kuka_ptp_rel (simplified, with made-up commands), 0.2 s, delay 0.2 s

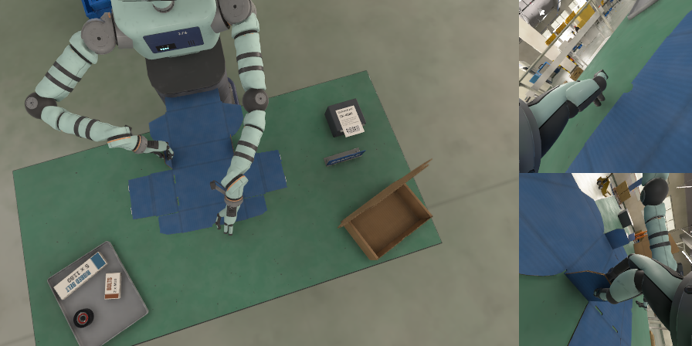R joints 55 68 -51 120 98 -53 -22, 458 -132 59, 28 7 -96, 2 100 8, 2, tips 13 30 104, 18 44 106, 4 44 106. L joints 79 18 -53 38 63 -49 37, 739 52 8, 9 -9 -99, -96 25 -11, 0, tips 46 -76 57, 19 -67 88, 4 -71 94. Torso joints 192. Base. Camera 891 132 1259, -24 5 -97, 21 98 0

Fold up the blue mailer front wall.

R: PTP_REL {A1 1.67, A2 0.56, A3 0.37, A4 0.93, A5 1.16, A6 -1.10, A7 1.80}
R: GRIP(0.5)
R: SET_thumb({thumb_x 2.4, thumb_y 18.5, thumb_z -10.5})
R: SET_index({index_x -1.1, index_y -12.7, index_z -6.9})
R: SET_middle({middle_x 0.4, middle_y -5.8, middle_z -4.1})
L: PTP_REL {A1 -0.09, A2 -0.16, A3 -0.06, A4 -0.19, A5 -0.16, A6 0.25, A7 -0.04}
